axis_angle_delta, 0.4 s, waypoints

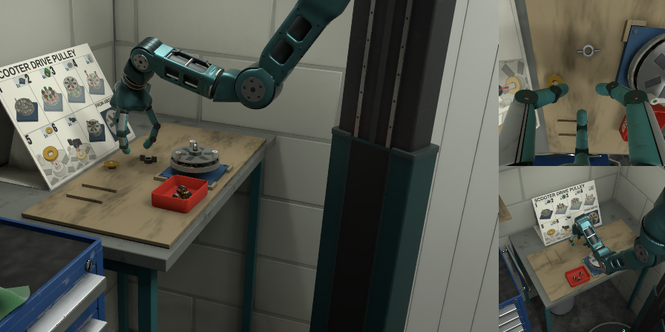R 292 -448 86, -1 1 -100, -5 100 1, 50, tips 0 -33 152, 29 17 152, -29 17 152. Base. Camera 1057 730 594, -66 -66 -37, -72 69 6

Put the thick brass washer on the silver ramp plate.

position: 3.0 -4.9 -2.3; rotation: -0.13 -0.05 -0.99 8.1; gripper: 5.0; thumb: 0.0 0.0 0.0; index: 0.1 0.1 0.0; middle: 0.0 0.0 0.0
base: 0.0 0.0 0.0
